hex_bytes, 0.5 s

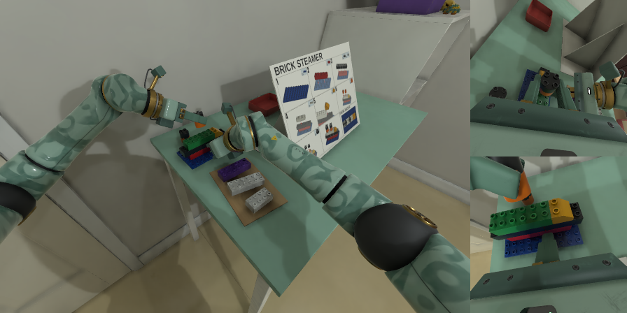R -62 373 454, -48 68 55, 75 0 66, 0. L -106 282 478, 72 55 41, 63 -29 -72, 31. Base. Camera 394, 0 67 74, 100 0 0

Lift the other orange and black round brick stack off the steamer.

800800800800800800FFF7B36F86E98998068DDFFA800800800
